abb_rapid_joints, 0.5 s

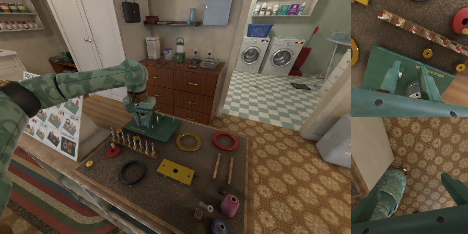R joints 145 76 -109 119 158 -132 93, 402 -363 232, -1 0 -100, 0 -100 0, 110. L joints 107 59 -91 100 128 -112 -94, 529 330 115, 2 0 -100, -16 99 0, 34. Torso joints 221. Base. Camera 198 36 468, 73 33 -60, 41 -91 0
T_ROB_R: MoveAbsJ [145.4,75.8,-108.8,119.4,158.3,-131.8,92.9], vmax, fine, tool0;
T_ROB_R: g_MoveTo 110.0;
T_ROB_L: MoveAbsJ [107.3,59.1,-90.7,99.7,128.1,-111.9,-93.7], vmax, fine, tool0;
T_ROB_L: g_MoveTo 33.5;
Set_torso [221.4];
Set_base [0.0,0.0,0.0];

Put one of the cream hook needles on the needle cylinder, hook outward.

T_ROB_R: MoveAbsJ [145.2,75.8,-108.8,119.5,158.1,-131.7,92.8], vmax, fine, tool0;
T_ROB_L: MoveAbsJ [110.6,61.9,-92.9,119.0,130.5,-111.0,-87.1], vmax, fine, tool0;
T_ROB_L: g_MoveTo 15.2;
Set_torso [222.2];
Set_base [0.2,0.1,0.0];
